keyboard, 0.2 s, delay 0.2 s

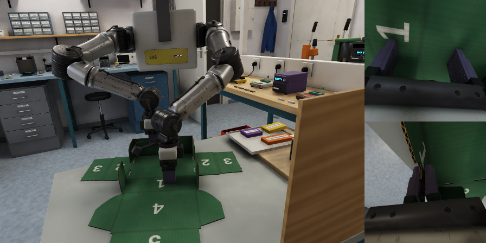R -125 372 802, 0 100 -1, 2 -1 -100, 6. L -61 415 653, 0 100 0, -1 0 100, 84. Camera 429, -2 34 94, 100 5 0

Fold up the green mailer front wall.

R> a1 f1 s2 q1 x5
